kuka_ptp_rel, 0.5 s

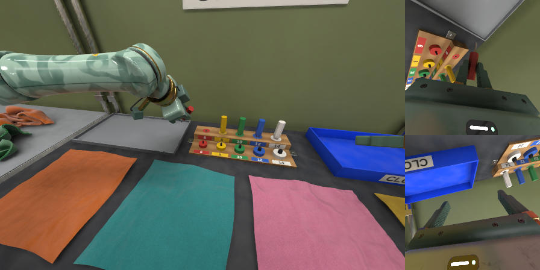R joints 137 73 -96 120 -116 59 -161, 645 -274 130, 74 34 -58, -37 93 8, 110. L joints 146 54 -104 120 95 -83 37, 647 220 116, 70 -5 -71, 62 55 56, 20. Torso joints 76. Base. Head 20 36. Camera 287 30 316, 76 28 -58, 34 -94 0

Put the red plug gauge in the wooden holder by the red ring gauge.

L: PTP_REL {A1 -0.96, A2 -4.00, A3 0.22, A4 -2.27, A5 -2.39, A6 0.67, A7 22.58}
L: GRIP(0.0)
